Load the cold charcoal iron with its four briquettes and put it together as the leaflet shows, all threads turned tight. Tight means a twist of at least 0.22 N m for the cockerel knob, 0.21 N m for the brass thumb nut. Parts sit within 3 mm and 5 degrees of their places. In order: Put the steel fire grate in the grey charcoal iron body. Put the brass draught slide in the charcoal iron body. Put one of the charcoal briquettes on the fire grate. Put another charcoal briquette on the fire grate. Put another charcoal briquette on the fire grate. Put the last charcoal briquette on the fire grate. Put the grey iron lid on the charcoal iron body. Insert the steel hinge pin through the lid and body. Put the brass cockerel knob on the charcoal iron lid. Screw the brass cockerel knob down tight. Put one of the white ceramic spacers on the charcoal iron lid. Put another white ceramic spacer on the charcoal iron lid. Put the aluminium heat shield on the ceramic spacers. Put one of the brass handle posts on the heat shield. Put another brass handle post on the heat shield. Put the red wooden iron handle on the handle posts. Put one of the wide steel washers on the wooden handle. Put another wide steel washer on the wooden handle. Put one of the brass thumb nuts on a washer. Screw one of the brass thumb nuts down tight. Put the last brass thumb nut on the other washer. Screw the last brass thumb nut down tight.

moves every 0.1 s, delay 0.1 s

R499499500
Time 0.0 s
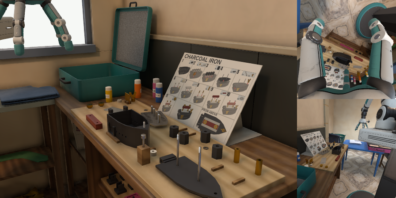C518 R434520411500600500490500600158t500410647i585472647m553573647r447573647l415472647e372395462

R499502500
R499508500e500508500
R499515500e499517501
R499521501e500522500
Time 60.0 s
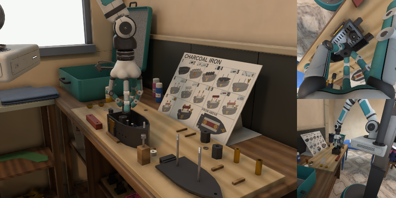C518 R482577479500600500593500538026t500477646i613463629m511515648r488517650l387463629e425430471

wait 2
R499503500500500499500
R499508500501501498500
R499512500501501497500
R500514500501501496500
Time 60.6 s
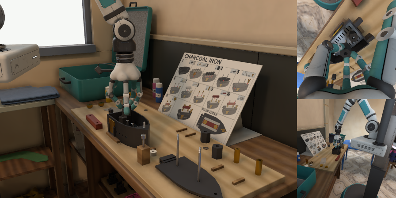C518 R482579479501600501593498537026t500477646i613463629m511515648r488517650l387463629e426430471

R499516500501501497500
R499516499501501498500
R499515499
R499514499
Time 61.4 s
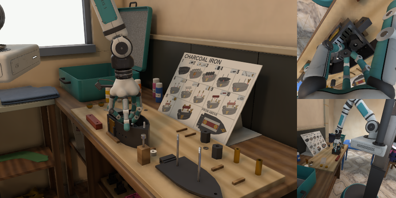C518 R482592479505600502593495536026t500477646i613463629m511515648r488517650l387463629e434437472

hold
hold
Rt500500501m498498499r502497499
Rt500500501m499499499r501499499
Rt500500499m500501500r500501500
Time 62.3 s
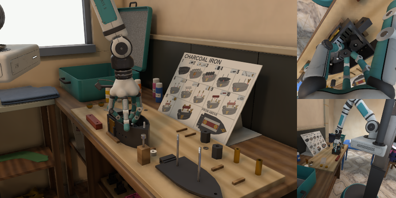C518 R482592479505600502593495536029t500476646i613463629m512516648r487519650l387463629e434437472

Rt500493500m504506499r496505498
Rm504506499r496505498
Rt500497500m503504499r497503498
Rt500499501r499501499
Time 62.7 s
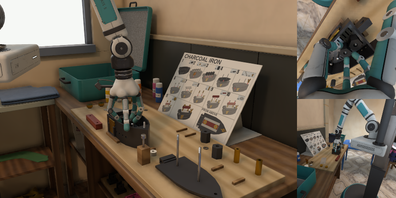C518 R482592479505600502593494536039t500471646i613463629m515521647r484523648l387463629e434437472

Rr500499499
Rt500500501m501501500r501499499
Rt500503499i499500501m498498499r503496498l501500500
Rt500507497i496501503m496495497r505493497l503501503
Rt500509496i493502506m495493497r505493497l506502506
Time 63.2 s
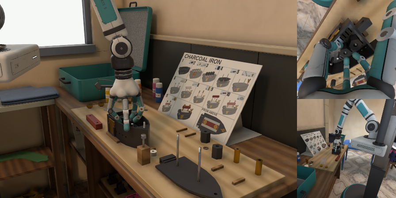C518 R482592479505600502593495536033t500474645i611464631m514519645r486519645l390464632e434437472

Rt500499501i502500498m502503501r498503501l496499496
Rt500496503r496505502l496499496
R499498499t500494503m505506502r495506502
R499491499t500497501r498503501
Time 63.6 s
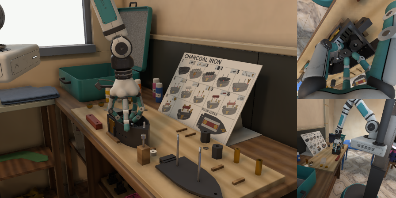C518 R482592479505600502593495536038t500473647i612464630m515521646r484522646l388464630e434437472

R500482499m502502501
R501468499
R506458497500498500500m500501500
R526467492499496501500
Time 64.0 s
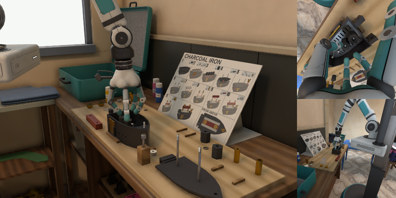C518 R483579479506600502593494537041t500471647i613464629m517523647r483523647l388463629e425430470

R546482488499494501500
R556492486499492501500
R557493486499491501500
R556493486500490501500
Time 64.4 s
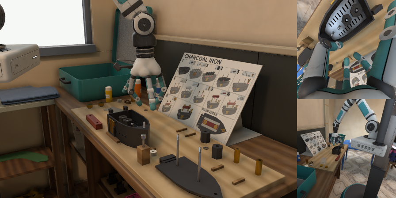C518 R506573474503600501588497547041t500471647i613464629m517523646r483523647l388463629e434436468

R555493485500490501500
R555493485499491501500
R556493486499491500500
R554493487499492500500
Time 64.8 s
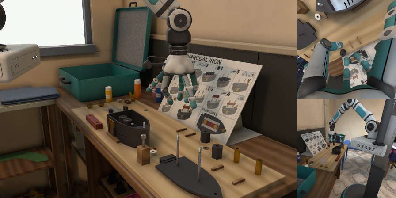C518 R528571468501600501581499558041t500471647i613464629m517523646r483523647l388463629e443446466

R550495488500493500500
R536511491500495500500
R519530494500497499500
R507533498
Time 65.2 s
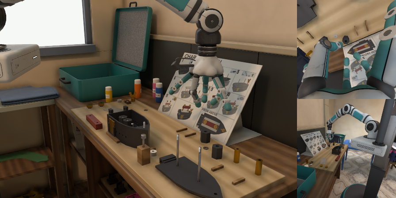C518 R547576464499600500575500566041t500471647i613464629m517523646r483523647l388463629e456467463

R502523499
R499510500
R498503500
hold
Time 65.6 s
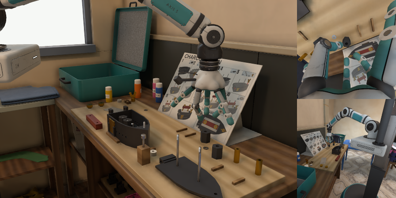C518 R548583464500600500575500566041t500471647i613464629m517523646r483523647l388463629e458471463

hold
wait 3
R499508499500501500500
R500519499500502500500
R500527499
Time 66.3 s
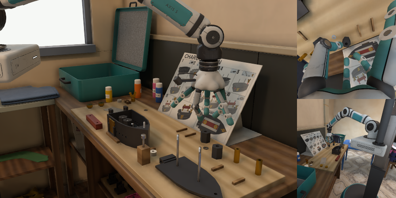C518 R548586464500600500576500565041t500471647i613464629m517523646r483523647l388463629e459474463

R500528499500501500500
R499523499
R499514500
R498506500
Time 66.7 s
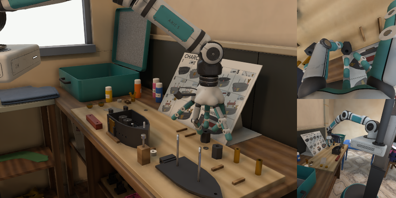C518 R548597463500600500576500564041t500471647i613464629m517523646r483523647l388463629e461481463

hold
R499499499
hold
Rt500506500m498496501r502496501
hold
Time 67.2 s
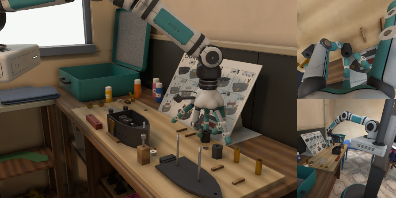C518 R548598464500600500576500564041t500472647i613464629m517523646r483523647l388463629e461481463

Rm498496501r502496501
Rm497497500r503497500
Rm497497500r503497500
Rm497496500r503496500
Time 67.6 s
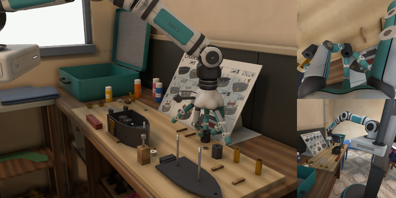C518 R548598464500600500576500564031t500477647i613464629m514519648r486519648l388463629e461481463

Rr503496499
Rt500502499m498496500r503495499
Rt500503499m497496500r504495499
Rt500505498m497496499
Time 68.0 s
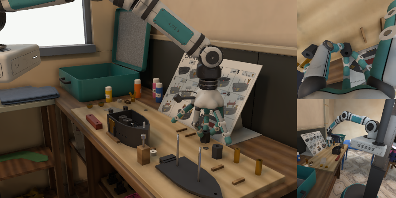C518 R548598464500600500576500564027t500476647i613464629m513517649r488516648l388463629e461481463

Rt500506497m497496498
Rt500507497m497496498
hold
R499498500
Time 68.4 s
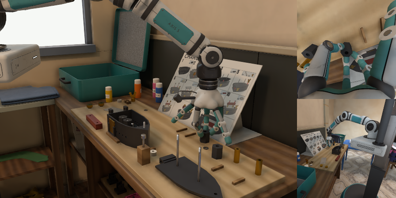C518 R548598464500600500576500564026t500477647i613464629m512517649r489515649l388463629e461481463

R499490500
R499479499
R499461499
R498448499
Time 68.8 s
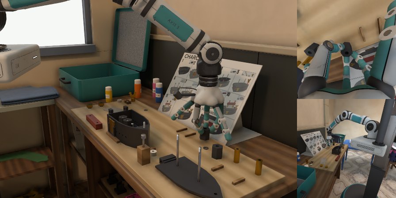C518 R548592464500600500576500564026t500477647i613464629m512517649r489516649l388463629e459474463

R492444500
R482451502
R466472504
R451493505
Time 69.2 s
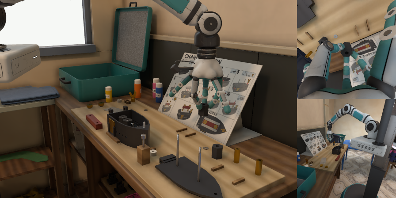C518 R544571464501600500576499564026t500477647i613464629m512517649r489516649l388463629e453461464

R442502506
R439503506
R437503506500501501500
R436503506
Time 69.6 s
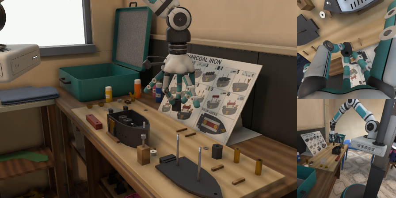C518 R517571467501600500577499564026t500477647i613464629m512517649r489516649l388463629e437440465

R438505507
R441507506
R455510504
R473511502
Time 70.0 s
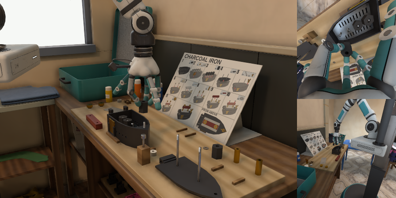C518 R491574470501600500577500564026t500477647i613464629m512517649r489516649l388463629e427431467

R487508501
hold
hold
hold
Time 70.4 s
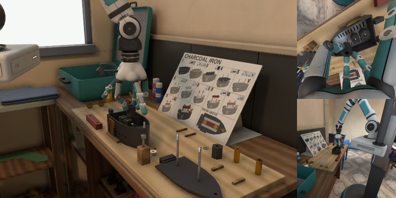C518 R486576471500600500577500564026t500477647i613464629m512517649r489516649l388463629e427431467

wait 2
R500503499
R500507499501499499500
R500510499501498497500
R500512498501498497500
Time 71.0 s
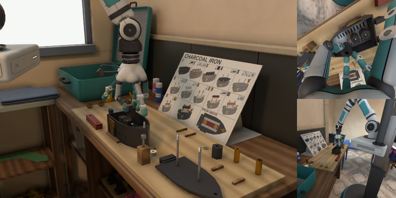C518 R487579471501600501576499564026t500477647i613464629m512517649r489516649l388463629e429432467

R500514499501498498500
R499515499
R499514499
R499513499500500499500
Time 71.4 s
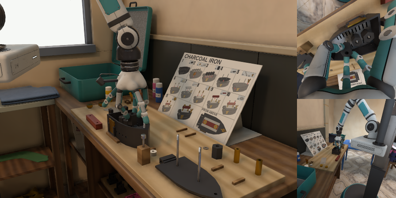C518 R487585471503600502575497566026t500477647i613464629m512517649r489516649l388463629e433436467

R499511500
R499508500
R499503499
R499500499
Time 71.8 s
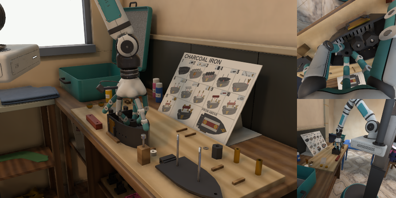C518 R487590471504600501575496566026t500477647i613464629m512517649r489516649l388463629e435438467

hold
hold
Rt500501500m499498499r501498499
Rt500499500m500499500r500499500
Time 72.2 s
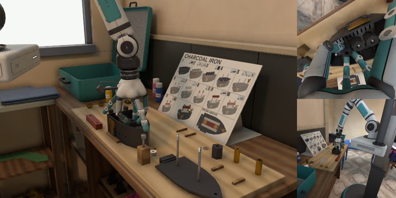C518 R487590471504600501575496566026t500477647i613464629m512517649r489516649l388463629e435438467

Rm500501500r500501500
Rm500501500r499501500
Rt500500499m501501500r499501500
Rt500499500m501501500r499501500
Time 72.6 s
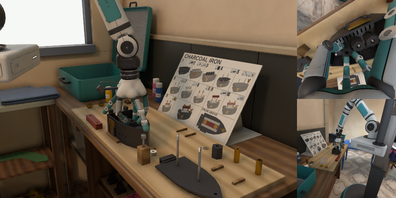C518 R487590471504600501575496566029t500476647i613464629m513518650r488517649l388463629e435438467

Rt500495500m503504499r497504499
Rt500493500m504506498r495507498
Rt500496500m503504498r496506498
Rt500499500m501502498r498503499
